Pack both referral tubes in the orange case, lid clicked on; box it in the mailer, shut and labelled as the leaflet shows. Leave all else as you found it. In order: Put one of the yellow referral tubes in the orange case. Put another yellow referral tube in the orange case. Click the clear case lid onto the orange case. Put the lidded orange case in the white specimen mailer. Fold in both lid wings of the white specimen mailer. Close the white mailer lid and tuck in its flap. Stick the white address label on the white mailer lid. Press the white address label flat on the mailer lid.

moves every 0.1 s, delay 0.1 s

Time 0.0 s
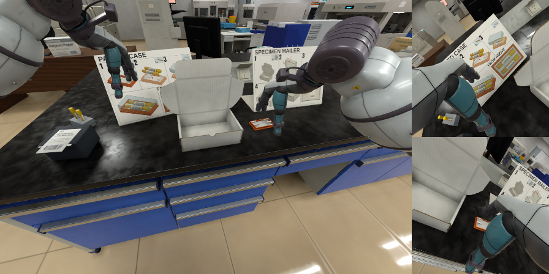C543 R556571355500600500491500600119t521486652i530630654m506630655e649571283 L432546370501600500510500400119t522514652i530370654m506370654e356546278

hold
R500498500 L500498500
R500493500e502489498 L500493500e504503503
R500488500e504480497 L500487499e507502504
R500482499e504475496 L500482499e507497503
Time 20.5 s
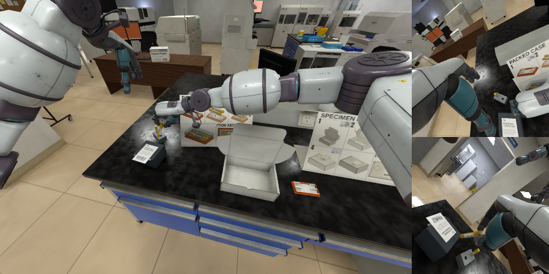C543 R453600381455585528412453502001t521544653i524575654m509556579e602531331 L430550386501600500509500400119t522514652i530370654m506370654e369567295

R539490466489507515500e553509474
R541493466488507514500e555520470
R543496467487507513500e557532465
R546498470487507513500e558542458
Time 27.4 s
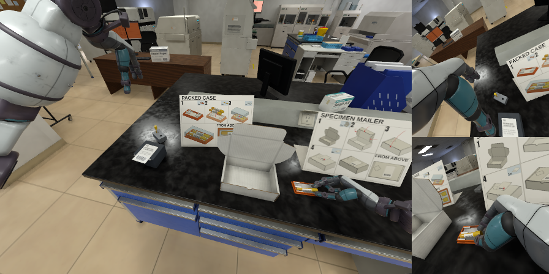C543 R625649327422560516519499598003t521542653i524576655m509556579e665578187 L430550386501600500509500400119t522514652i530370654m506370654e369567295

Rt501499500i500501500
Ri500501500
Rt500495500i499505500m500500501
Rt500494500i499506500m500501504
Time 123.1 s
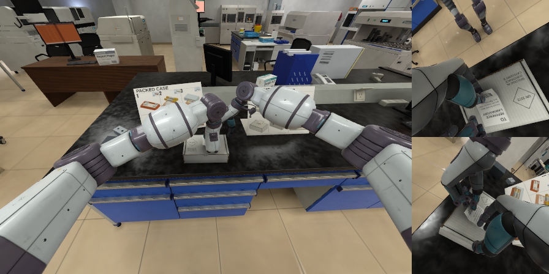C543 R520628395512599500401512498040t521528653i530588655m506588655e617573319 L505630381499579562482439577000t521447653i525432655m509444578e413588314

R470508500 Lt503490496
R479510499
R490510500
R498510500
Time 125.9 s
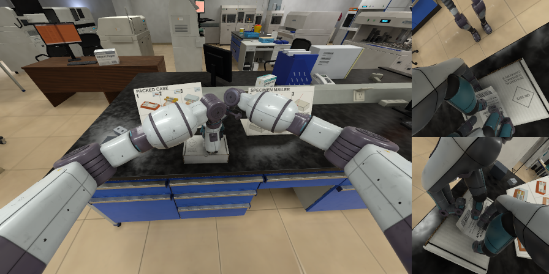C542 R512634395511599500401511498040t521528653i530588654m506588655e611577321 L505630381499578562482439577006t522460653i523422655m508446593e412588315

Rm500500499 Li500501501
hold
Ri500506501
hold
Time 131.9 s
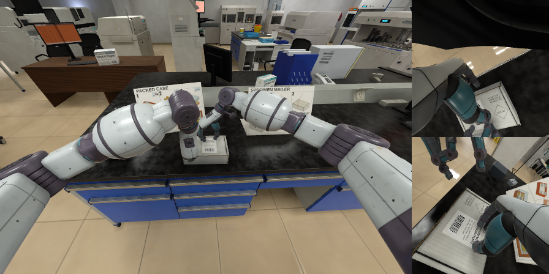C543 R507631395512599500401512498040t521528653i530588655m506589654e608575323 L483614363499571571481430569046t521487653i521397655m508446593e386585302

R537499500
R530507499
R514511500e507501495
R502509501
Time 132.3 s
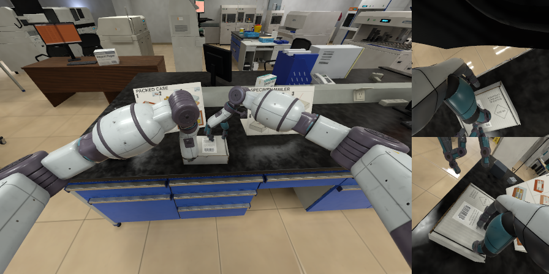C542 R518633395512599500401512498040t521528653i530588655m506589654e614576319 L482614363499571571482430569046t521487653i521397655m508446593e385585302

R499503501
R499496498i499501500
R501490493
R501491476
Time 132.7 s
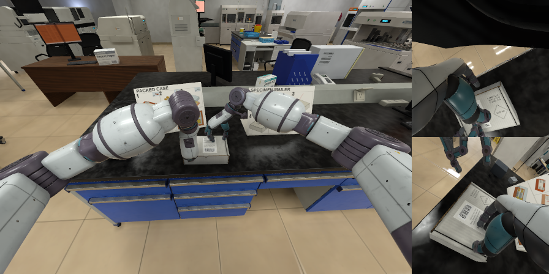C543 R519631393512599500401512498040t521528653i530588654m506588654e616575319 L483615363499571571481430569046t521487653i521397655m508446593e386585302

R501498462
R500507469
R500511486
R500509497
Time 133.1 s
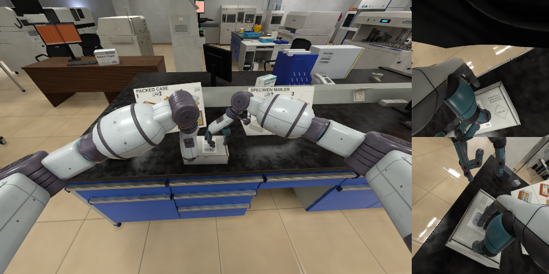C542 R519634382513599501401513498040t521528653i529588654m506588654e622576314 L483614363499571571481430569046t521487653i521397655m508446593e386585302

R499504500
Re500497501
R500502500
hold
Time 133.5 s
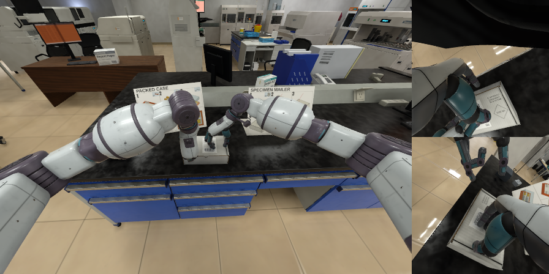C543 R519634382512599500401512498040t521528653i529588654m506588654e622576314 L483615363499571571481430569046t521487653i521397655m508446593e386585302

hold
Ri501501501
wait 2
Ri501502500
L501500500
hold
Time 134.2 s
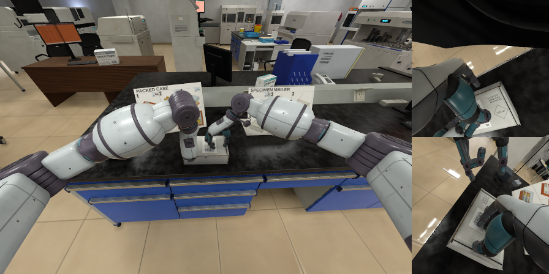C542 R519634382512599500401512498040t521528653i530587654m506588654e622576314 L483615363499571571481430569046t521487653i521397655m508446593e386585302

Ri500502500
hold
R500494500t500496500i500507501m500503501
R500480500t500493500i500511501m500508501
R506470501500500504500t500490500i499511500m500510500
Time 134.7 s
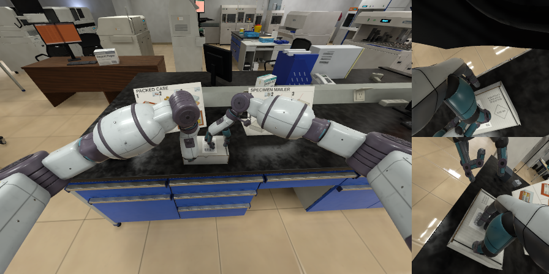C543 R519630382512599500401512498048t521524653i530594655m506592655e623575314 L483615363499571571481430569046t521487653i521397655m508446593e386585302

R516470501500500510500t500489500i499508500m500511500
R527479502500500515500t500491500i500505500 L500500499
R532486504499500518500m500504500e529506473
R534492504499500519500e527509472
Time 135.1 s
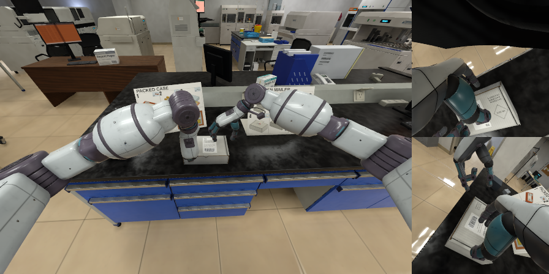C542 R527620383492600500400493498069t521513653i530603655m506603655e632575306 L483614363499571571481430569046t521487653i521397655m508446593e386585302

R533493504499500520500e523512472
R533494504499500520500e519514473
R533494504500500520500e515514476
R526496503500500515500
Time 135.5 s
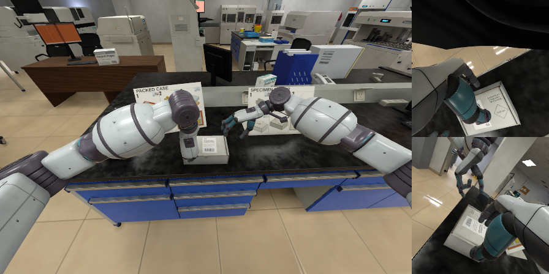C543 R542616385461592500408461498070t521512653i530603655m506603655e641580295 L483615363499571571481430569046t521487653i521397655m508446593e386585302

R513498502500501508500
hold
R499501501499500500500
hold
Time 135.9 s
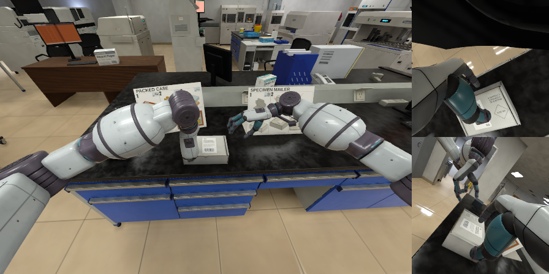C543 R543616385458591500409458499070t521512653i530603655m506603655e642582293 L483615363499571571481430569046t521487653i521397655m508446593e386585302

R500501500
hold
hold
R500501500
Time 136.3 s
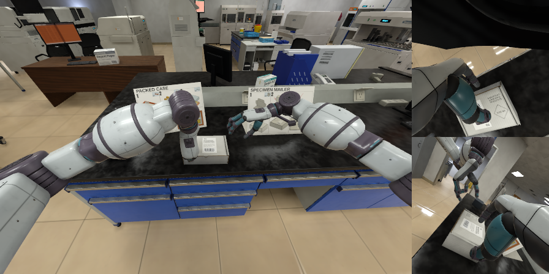C543 R543616385458591499409458499070t521512653i530603655m506603655e642582293 L483615363499571571481430569046t521487653i521397655m508446593e386585302

R500502500 L500500500
hold
hold
hold
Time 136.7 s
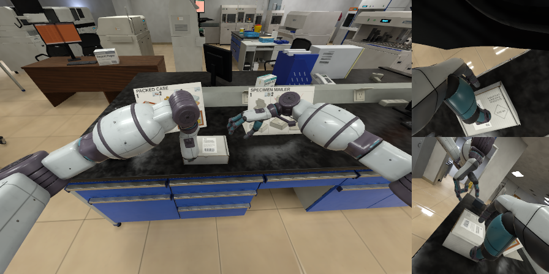C543 R543617385458591499409458499070t521512653i530603655m506603655e642582293 L483614363499571571481430569046t521487653i521397655m508446593e386585302

hold
hold
hold
hold
